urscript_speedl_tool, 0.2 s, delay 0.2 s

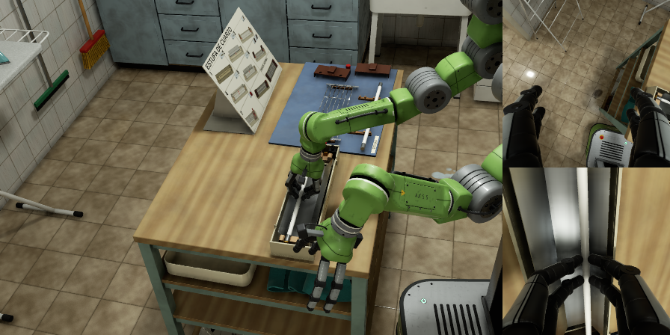R 28 1204 1264, -20 98 5, -94 -21 27, 6, tips 18 -11 146, 18 10 146, -18 11 146, -18 -11 146. L 29 973 769, -44 90 -4, -12 -1 99, 126, tips 18 74 147, 18 -74 147, -18 -74 147, -18 74 147. Base. Camera 1246, -7 65 75, 99 10 0

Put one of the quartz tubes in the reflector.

speedl(in_tool([0.000, 0.000, 0.000, 0.00, 0.00, 0.00]), a=5) # right
rq_move(241) # right
set_thumb([0.000, -0.023, 0.008]) # right
set_index([0.000, 0.033, 0.011]) # right
set_middle([0.000, 0.035, 0.012]) # right
set_ring([0.000, -0.041, 0.013]) # right
speedl(in_tool([0.000, 0.000, 0.000, 0.00, 0.00, 0.00]), a=5) # left
rq_move(0) # left
set_thumb([0.000, 0.000, 0.000]) # left
set_index([0.000, 0.000, 0.000]) # left
set_middle([0.000, 0.000, 0.000]) # left
set_ring([0.000, 0.000, 0.000]) # left
set_base([0.000, 0.000, 0.00])
